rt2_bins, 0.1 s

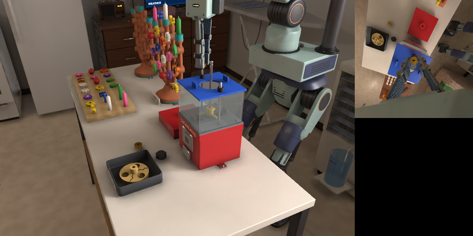R 533 126 294, 1 0 -100, -87 -48 -1, 23. Base. Camera 1033 771 578, -46 -73 -51, -84 55 -3

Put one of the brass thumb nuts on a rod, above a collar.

0 128 128 127 128 128 128 233 128 128 128
